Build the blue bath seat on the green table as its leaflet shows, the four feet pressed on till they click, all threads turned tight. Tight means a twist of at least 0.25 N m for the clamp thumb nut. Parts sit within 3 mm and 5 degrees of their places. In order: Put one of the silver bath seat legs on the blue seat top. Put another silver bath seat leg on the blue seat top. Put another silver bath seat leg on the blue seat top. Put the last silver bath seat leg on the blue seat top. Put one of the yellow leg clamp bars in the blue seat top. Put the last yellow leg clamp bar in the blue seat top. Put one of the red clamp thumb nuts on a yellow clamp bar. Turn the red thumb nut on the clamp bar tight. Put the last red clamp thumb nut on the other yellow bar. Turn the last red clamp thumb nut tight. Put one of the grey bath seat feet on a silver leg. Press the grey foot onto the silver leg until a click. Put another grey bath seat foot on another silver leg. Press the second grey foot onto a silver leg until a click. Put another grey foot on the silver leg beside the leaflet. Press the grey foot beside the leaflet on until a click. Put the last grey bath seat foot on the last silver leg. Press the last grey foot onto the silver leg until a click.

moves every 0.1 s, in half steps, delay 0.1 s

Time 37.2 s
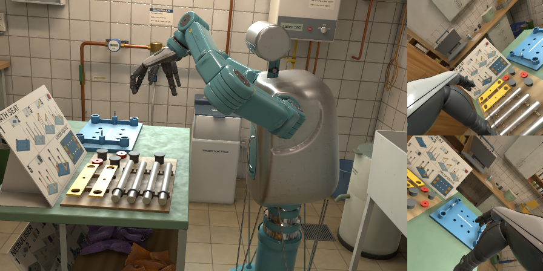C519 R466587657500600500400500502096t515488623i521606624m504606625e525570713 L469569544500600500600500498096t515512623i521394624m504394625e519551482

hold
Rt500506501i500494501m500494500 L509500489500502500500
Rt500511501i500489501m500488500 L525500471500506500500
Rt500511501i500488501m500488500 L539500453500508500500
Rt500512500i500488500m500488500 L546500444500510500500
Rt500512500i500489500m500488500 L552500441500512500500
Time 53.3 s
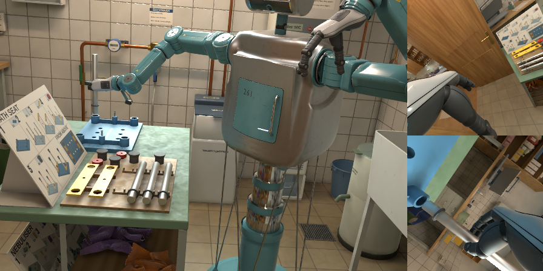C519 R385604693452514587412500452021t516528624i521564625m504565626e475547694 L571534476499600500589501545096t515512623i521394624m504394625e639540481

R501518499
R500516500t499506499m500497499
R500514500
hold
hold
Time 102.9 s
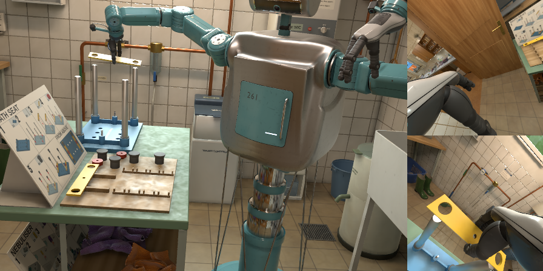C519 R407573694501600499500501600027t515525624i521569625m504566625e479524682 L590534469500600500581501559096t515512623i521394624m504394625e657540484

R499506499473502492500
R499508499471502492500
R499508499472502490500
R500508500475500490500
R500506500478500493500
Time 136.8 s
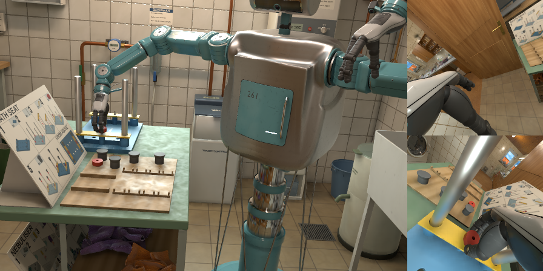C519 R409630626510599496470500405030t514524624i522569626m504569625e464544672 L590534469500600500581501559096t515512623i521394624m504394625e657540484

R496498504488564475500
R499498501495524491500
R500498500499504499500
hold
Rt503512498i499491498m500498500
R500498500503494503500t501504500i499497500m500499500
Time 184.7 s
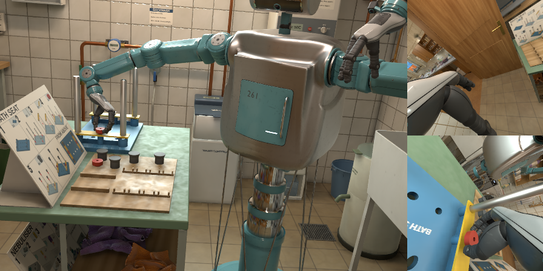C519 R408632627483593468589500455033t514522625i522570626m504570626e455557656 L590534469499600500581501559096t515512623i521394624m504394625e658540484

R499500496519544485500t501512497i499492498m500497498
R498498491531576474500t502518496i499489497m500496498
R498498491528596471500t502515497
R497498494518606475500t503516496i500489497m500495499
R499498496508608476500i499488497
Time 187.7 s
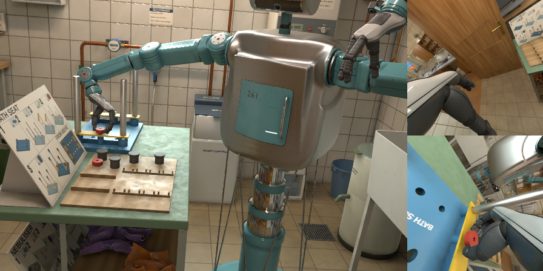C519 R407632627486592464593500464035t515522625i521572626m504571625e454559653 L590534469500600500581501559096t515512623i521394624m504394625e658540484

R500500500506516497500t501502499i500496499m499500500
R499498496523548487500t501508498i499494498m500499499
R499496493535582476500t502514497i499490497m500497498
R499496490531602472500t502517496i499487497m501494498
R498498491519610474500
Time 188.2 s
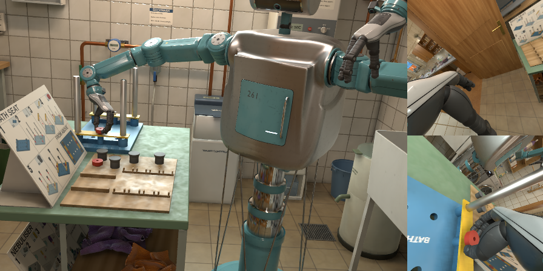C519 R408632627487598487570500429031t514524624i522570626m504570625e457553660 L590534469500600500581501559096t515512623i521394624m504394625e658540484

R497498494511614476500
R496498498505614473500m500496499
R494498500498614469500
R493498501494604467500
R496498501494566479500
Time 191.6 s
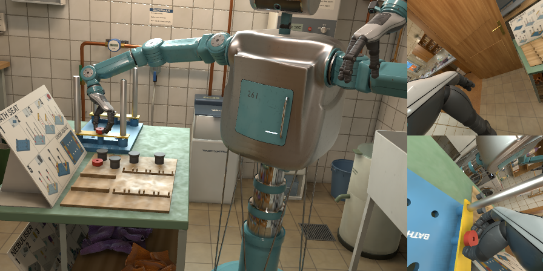C519 R407631627483595473585500447033t515523625i521571626m504571625e456557658 L590534469500600500581501559096t515512623i521394624m504394625e658540484

Rt500501500i500499500m500501501
Rt501511497i499493498m500498499
Rt502522494i499486496m500494498
Rt503529490i499480494m500490496
R500500500
R500502500
R500508500m501491497
R500510497509522492500
R499508493524562478500
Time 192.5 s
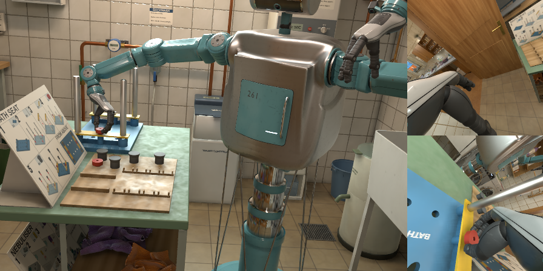C519 R407632627483595474584500446029t515525624i521569625m504570625e456557658 L590534469499600500581501559096t515512623i521394624m504394625e658540484

R499506493526570476500
R499508496515542486500
hold
hold
R499508499506542492500
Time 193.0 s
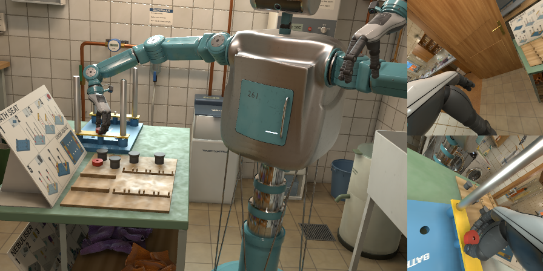C519 R407632627489599491559500419029t515525624i521569625m504569624e457554661 L590534469499600500581501559096t515512623i521394624m504394625e658540484

R497508497509578483500
R499508499506562486500
R499508499503526494500
hold
hold
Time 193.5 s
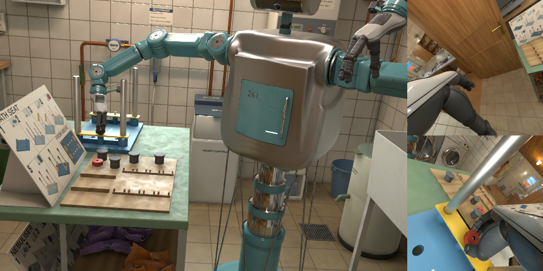C519 R407632627494600499525500403029t515525624i522569625m504569624e459549665 L590534469499600500581501559096t515512623i521394624m504394625e658540484

R497508500500542489500
R496508498502578479500
R497508500501562483500
R497506500500526492500
R500506500500506497500
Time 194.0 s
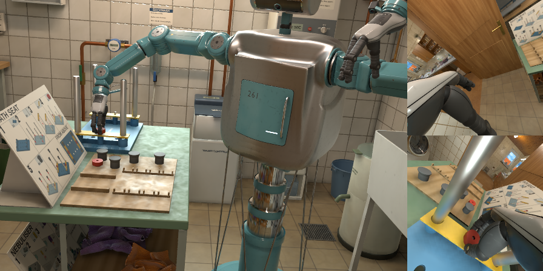C519 R407632626504600500487500401029t515525624i522569625m504569624e461545668 L590534469499600500581501559096t515512623i521394624m504394625e658540484

hold
hold
R497508500498534489500
R496508501495562480500
R496506501495548483500
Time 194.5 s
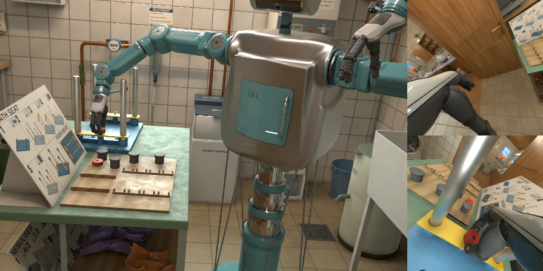C519 R407632626511599496465500406029t515525624i522569625m504569624e462543669 L590534469499600500581501559096t515512623i521394624m504394625e658540484

R499506501498520491500
Ri499480494m501493499
hold
R500506500500500500500t502521494i499485496m500495499
R500502500t501507499i499495499m500498500
R501496499500498500500t500499500i499501500m500500499
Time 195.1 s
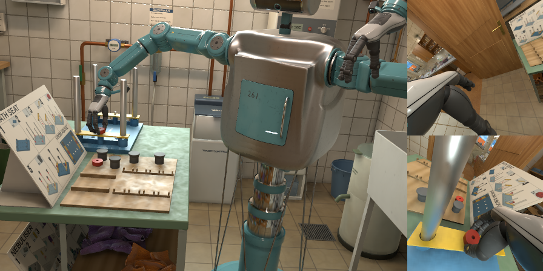C519 R407632627513599494457500409030t515525624i523570626m504569624e462542669 L590534469499600500581501559096t515512623i521394624m504394625e658540484

R501496499501494501500t500499500i499501500m500501500
R501498499501484504500t500499500i500502500m500502500
R503498497502454514500t500498500i500502500m500502500
R504498499503422524500m500502500
R504500502503406527500m500501500
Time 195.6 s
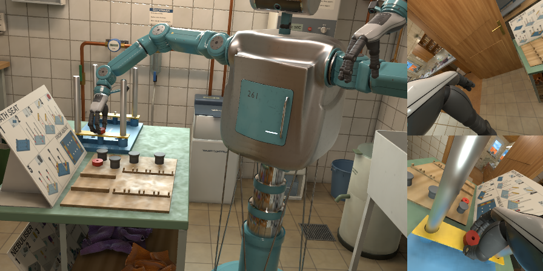C519 R407631626504600499488499401036t515521624i522573626m504572624e461544668 L590534469499600500581501559096t515512623i521394624m504394625e658540484

R504502502499402525500m500499500
R503502503493402522500t500499500
R501500504489402521500i499500500m500500501
R501502507481406523500m501501501
R502504509474416524500m501502501
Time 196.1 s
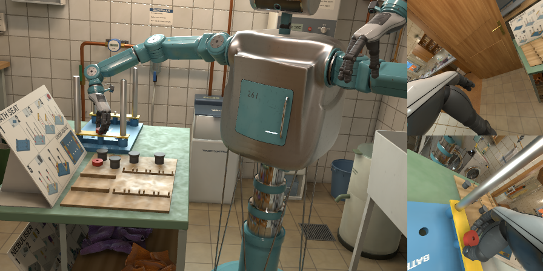C519 R407631627486598485570499428037t515521624i521573626m504572625e457555660 L590534469500600500581501559096t515512623i521394624m504394625e658540484

R503502506481446518500
R500500500491478508500m500501500
hold
hold
hold
R499502499
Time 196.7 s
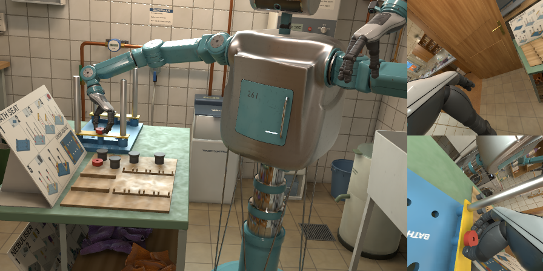C519 R407632627483595473585500447038t515520624i521573626m504573625e456558658 L590534469500600500581501559096t515512623i521394624m504394625e658540484

R499502499501502501500
hold
R500500500
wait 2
Rt500505500i500493499m500496500
hold
Ri500499500m500496500
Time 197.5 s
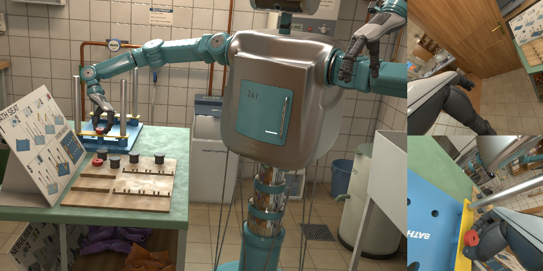C519 R407632627483595473585500447033t515522624i521571626m504571625e456557658 L590534469500600500581501559096t515512623i521394624m504394625e658540484

Rt500499500m500495500
Rt500504499i500496499m500499500
Rt501515496i500488497m500496498
Rt502522494i499485496m500495497
Rt501520495m500494498
R500502500t501520495
R500508500i499485496
R500510497507522493500t502520494m500493498
R499508493522564480500t502523493i500483495
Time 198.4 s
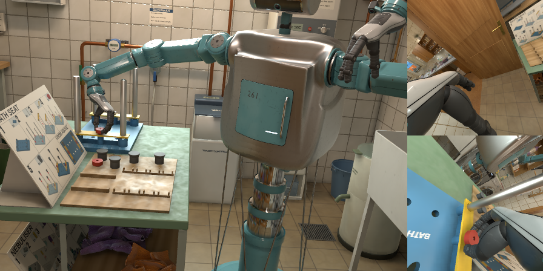C519 R407632627483596476581500442030t514524624i521570625m504569625e456557658 L590534469499600500581501559096t515512623i521394624m504394625e658540484

R498506491526572476500t503526492i500482495m501491497
R497506494515542484500t504527491i499481494
hold
R499508499i498482495
hold
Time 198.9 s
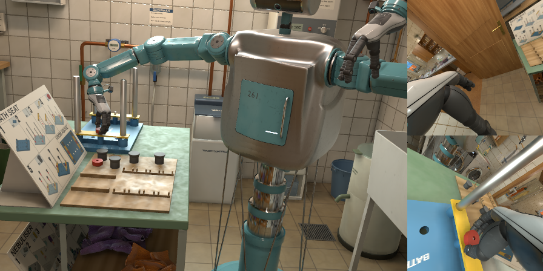C519 R407632627489599492559500419029t513524624i521569625m505569624e457555661 L590534469499600500581501559096t515512623i521394624m504394625e658540484

R497508497503524497500
R496508496508564488500
R496508496508572485500
R497508497505542490500
R499508499500514497500t507528491
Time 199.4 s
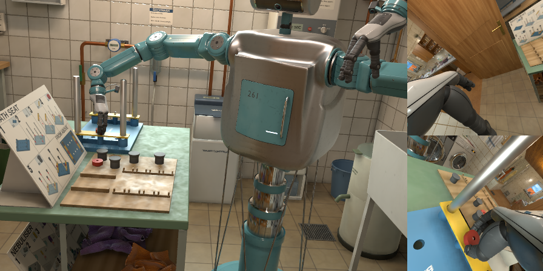C519 R407632626494600499525501403029t512524624i522568625m505569624e459549665 L591534469499600500581501559096t515512623i521394624m504394625e658540484

hold
hold
hold
R496508498502544487500
R493508498502580479500t509528491m500492498
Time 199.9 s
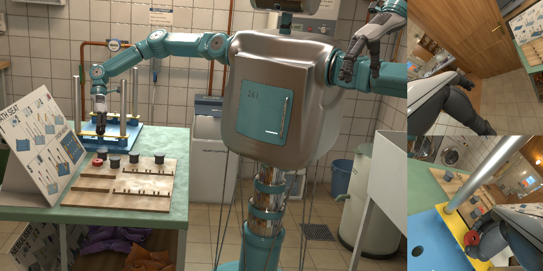C519 R407632626495600499522500402029t512524624i522568625m505569624e460548666 L590534469499600500581501559096t515512623i521394624m504394625e658540484

R496506498501564483500
R497506500
hold
Rt511528491
R497506500500506497500
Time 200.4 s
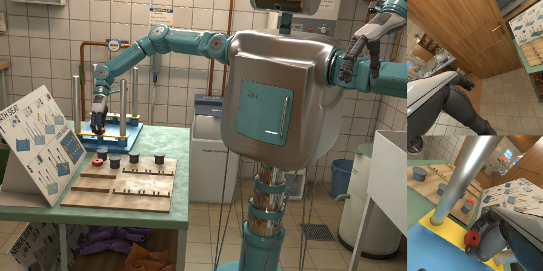C519 R407632626504600499487500401029t512524624i522568625m504569624e461544668 L590534469499600500581501559096t515512623i521394624m504394625e658540484

R497506500499524493500
R496506501499540487500
R496506501499534490500t512528491i498483494m500492498
hold
hold
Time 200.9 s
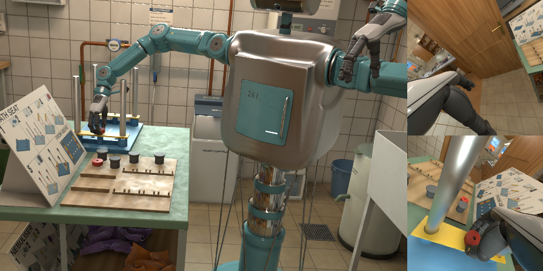C519 R407632626510599497468500405029t512524624i523567625m504569624e461543668 L590534469499600500581501559096t515512623i521394624m504394625e658540484

R497506500499516496500t514528491
R496506501498526491500
R497506503497520494500
hold
hold
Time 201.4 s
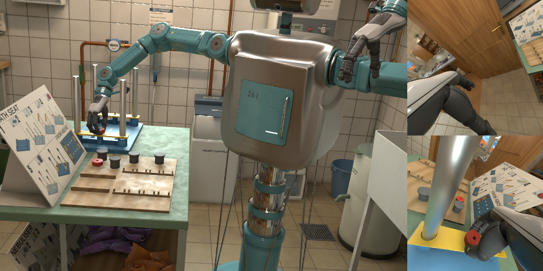C519 R407632626512599494459500409029t513524624i523567625m504569624e462542669 L590534469499600500581501559096t515512623i521394624m504394625e658540484

hold
Rt507515497i498491498m500496499
Rt499500500i500499500m500499500
Rt500499500i500501500m500501500
R499502501t501499500i500502500m500502500
R499484501t501499500i500502500m500502500
R499462499501502499500t501498500i500502500m500503500
R489442488500506500500t501492500i499508500m500507501
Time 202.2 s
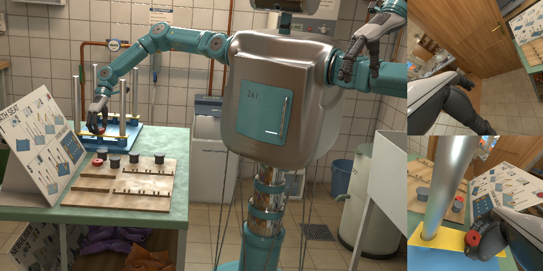C519 R407630626513599494457500410035t513522624i523571626m504571625e462539670 L590534469500600500581501559096t515512623i521394624m504394625e658540484

R478434476501508501500t502493500
R461432457504514504500i498505500
R449436441505520506500t501499500
R452434430505522506500
R466430425507524507500e493502490
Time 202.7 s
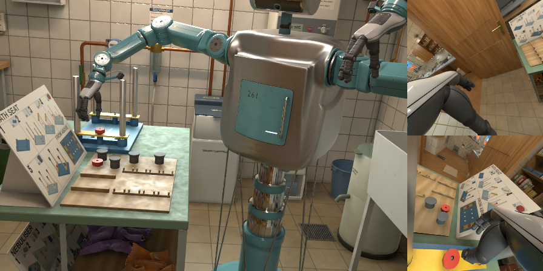C519 R398613616509600496447502415048t515515624i521578626m504578625e461536668 L590534469500600500581501559096t515512623i521394624m504394625e658540484

R492424423507524507500
R514420427505524509500
R539422437505522509500
R559428443505520506500
R573438449504518504500
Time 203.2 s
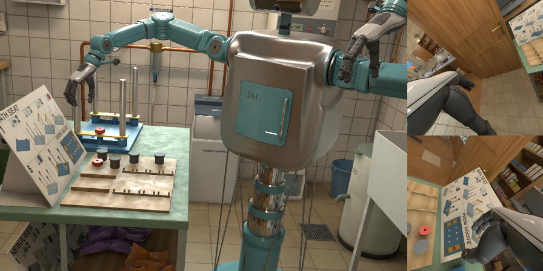C519 R400593598502600501431502428048t515515624i521578626m504578626e463524666 L590534469500600500581501559096t515512623i521394624m504394625e657540484

R576452452503516503500
R570482455503516503500
R560518459503516503500e490490480
R543556464503516503500
R527582467503514503500
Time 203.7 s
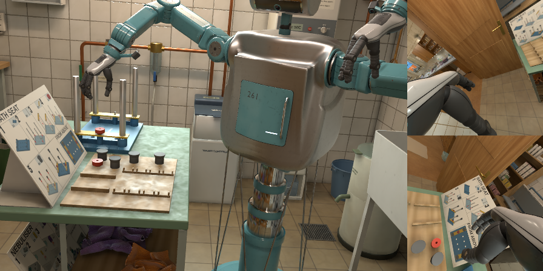C519 R418591585498600506420502440048t515515624i521578626m504578625e462516661 L590534469500600500581501559096t515512623i521394624m504394625e657540484

R511596474503512503500e457564469
R502598479501512504500e462538453
R498602483501510504500e464524438
R495606483503508503500e465530432
R491602487501506501500e470534438
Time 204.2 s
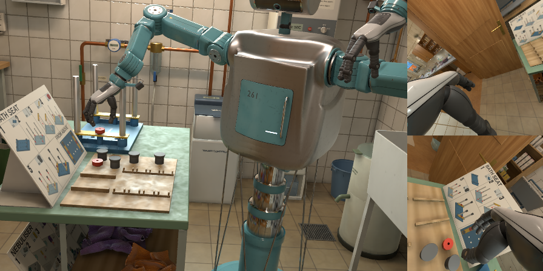C519 R419617579496600509415501448048t515515624i521578626m504578626e452527648 L590534469500600500581501559096t515512623i521394624m504394625e658540484

R489592491500504503500e476534438
R492574494500504503500e482530451
R493558495e488524460
R494536497500502500500e493510469
Re497498476
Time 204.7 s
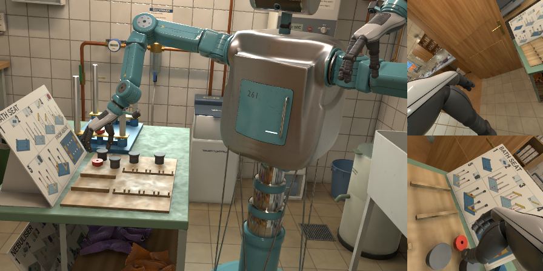C519 R417634578495599510413500451048t515515624i521578626m504578626e447534635 L590534469500600500581501559096t515512623i521394624m504394625e658540484

hold
hold
R500500500
hold
hold
hold
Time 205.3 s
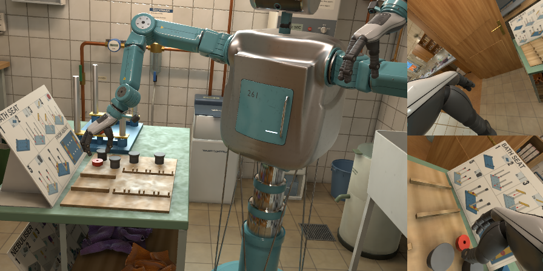C519 R417635577495599510413500451048t515515624i521578626m504578626e447533633 L590534469500600500581501559096t515512623i521394624m504394625e658539485

R499514501
R496528504499498501500
R497536503e495518480
R499534501e496512469
R499530499e497502464
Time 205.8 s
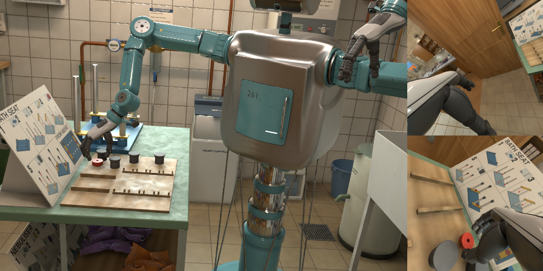C519 R417642578494599509413500450048t515515624i521578626m504578626e446536630 L590534469499600500581501559096t515512623i521394624m504394625e657540484

R500522500e499498466
R499512501e500496476
R501506501
hold
hold
